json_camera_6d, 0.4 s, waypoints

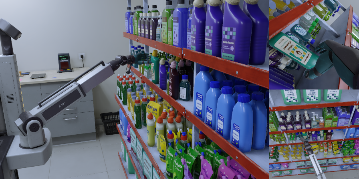R 113 -205 1947, 100 6 -5, 6 -27 96, 83, tips 15 0 123, 21 98 120, 4 99 123, -12 100 120, -28 99 100. Base. Camera 832, -4 -96 -27
{"arm": {"position": [0.113, -0.205, 1.947], "rotation": [-0.044, 0.961, 0.274, 0.062, -0.271, 0.960], "gripper": 0.083, "thumb": [0.015, 0.000, 0.123], "index": [0.021, 0.098, 0.120], "middle": [0.004, 0.099, 0.123], "ring": [-0.012, 0.100, 0.120], "little": [-0.028, 0.099, 0.100]}, "base": [0.000, 0.000, 0.000]}

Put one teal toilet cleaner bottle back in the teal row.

{"arm": {"position": [0.148, -0.208, 1.954], "rotation": [-0.017, 0.961, 0.277, 0.130, -0.273, 0.953], "gripper": 0.089, "thumb": [0.015, -0.004, 0.122], "index": [0.021, 0.101, 0.120], "middle": [0.004, 0.099, 0.123], "ring": [-0.012, 0.101, 0.119], "little": [-0.028, 0.098, 0.101]}, "base": [0.000, 0.000, 0.000]}
